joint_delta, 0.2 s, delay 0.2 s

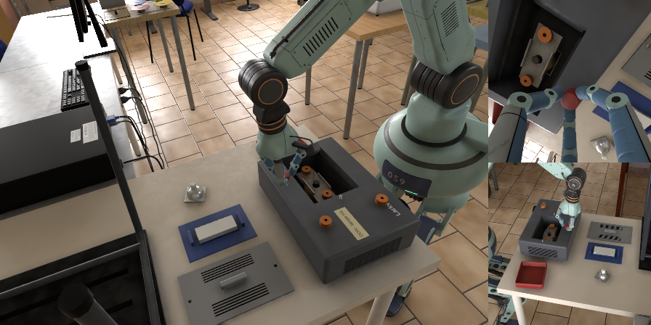R joints 19 17 99 5 64 -1, 409 -135 132, -16 6 -98, 92 -34 -17, 20, tips 0 -17 146, 15 9 146, -16 9 146. Torso joints 138. Base. Camera 825 254 664, -46 -60 -65, -74 67 -9

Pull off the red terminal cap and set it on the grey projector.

R502522483506524494485t500509496i487494494m514492493
